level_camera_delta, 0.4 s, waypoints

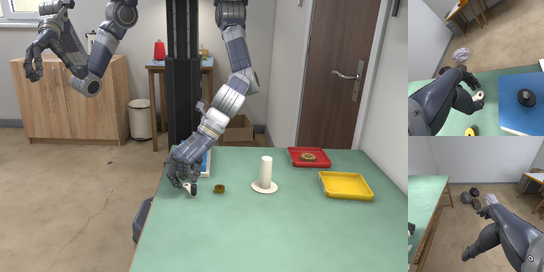R -420 179 903, 47 83 -31, -47 -7 -88, 96, tips 15 -12 123, 21 106 124, 4 106 125, -13 107 122, -28 104 102. L -45 433 735, 0 100 0, 88 0 48, 30, tips 15 -24 124, 24 -68 126, 6 -69 125, -10 -40 66, -22 -39 59. Base. Camera 459, 0 38 92, 100 -1 0

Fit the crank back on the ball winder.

R500500500 L500512500500500500486t500494500i500511500m500508500r500500500l500500500 B500500500
